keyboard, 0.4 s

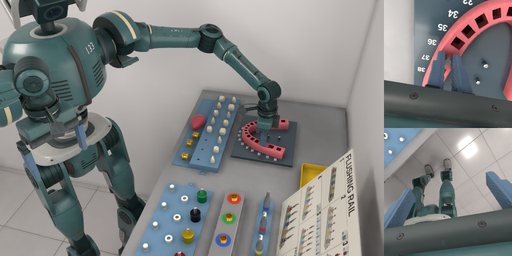R -311 553 610, 0 100 0, -67 0 -75, 110. L 235 868 1027, 0 100 -1, 32 0 95, 11. Base. Camera 923, -2 62 79, 100 3 0

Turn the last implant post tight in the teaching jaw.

L> i1 e45 x3
